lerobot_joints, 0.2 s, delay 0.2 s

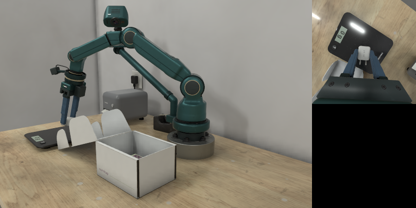R joints 48 46 67 -6 52 -161, 243 -359 71, 12 -25 -96, -90 -43 0, 35. Camera 592 525 318, -64 -74 -21, -76 65 0
{"j1.pos": 48.2, "j2.pos": 46.4, "j3.pos": 66.8, "j4.pos": -5.8, "j5.pos": 51.7, "j6.pos": -160.5, "grip.pos": 44}

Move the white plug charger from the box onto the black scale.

{"j1.pos": 48.9, "j2.pos": 50.9, "j3.pos": 67.0, "j4.pos": -6.1, "j5.pos": 47.0, "j6.pos": -160.0, "grip.pos": 30}
